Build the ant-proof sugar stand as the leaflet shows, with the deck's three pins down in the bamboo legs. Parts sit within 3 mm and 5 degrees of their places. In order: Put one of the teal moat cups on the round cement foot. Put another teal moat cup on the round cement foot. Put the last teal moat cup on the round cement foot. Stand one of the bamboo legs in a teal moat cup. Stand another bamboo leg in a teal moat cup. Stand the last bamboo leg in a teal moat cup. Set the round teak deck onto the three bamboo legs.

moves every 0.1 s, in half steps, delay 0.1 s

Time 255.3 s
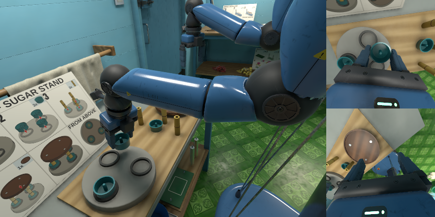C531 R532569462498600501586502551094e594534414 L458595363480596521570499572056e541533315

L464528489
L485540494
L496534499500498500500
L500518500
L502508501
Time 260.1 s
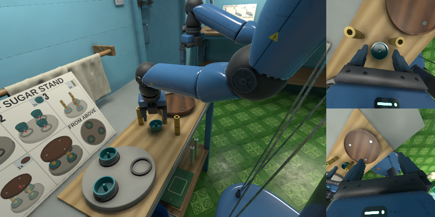C531 R532569462498600501586502551094e594534414 L487605405500594534600500499070e540530329

L498536499
L500526500
L501514498
L500504500
hold
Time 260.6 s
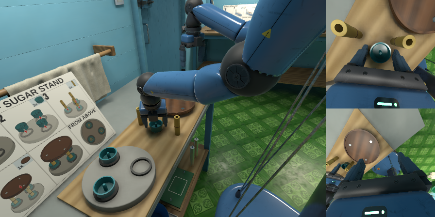C531 R532569462498600501586502551094e594534414 L487613405500594534600500499070e538529330

hold
hold
L501500498500502500477
hold
hold
hold
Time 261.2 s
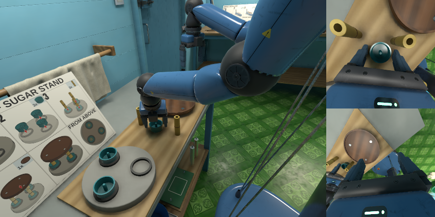C531 R532569462498600501586502551094e594534414 L487613405500594534600500499070e538529330

hold
hold
hold
hold
L501490498500498500500
L500476494500496500500
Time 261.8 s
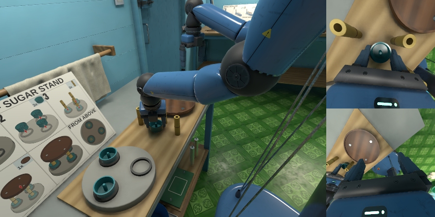C531 R532569462498600501586502551094e594534414 L487613405500594534600500499057e538529330

L496462476500490500500
L489454448500478500500
L484454426500468500500
L483460415500464500500
L483468413500464500500
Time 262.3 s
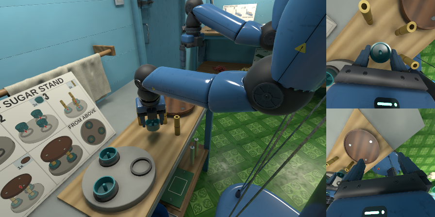C531 R532569461498600501586502551094e594534414 L484601389492594533598500522057e548534318

L481474413500462500500
L481480414500462500500
L482484417500462500500
L484488417498462499500
L484492417498462499500
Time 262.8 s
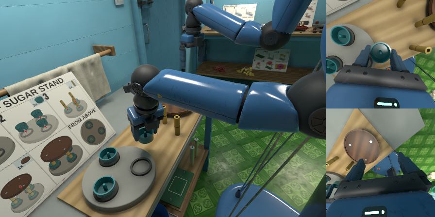C531 R532569462498600501586502551094e594534414 L479595366482594529584500555057e559536307

L485498424500466500500
L486508434500470500500
L490522452499476502500
L494538474499488502500
L499540489498496499500
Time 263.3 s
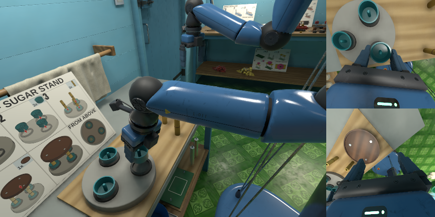C531 R532569461498600501586502551094e594534414 L477598350475594524568500573057e564536304

L501526498
L500512500
L500504500
hold
hold
L500500500
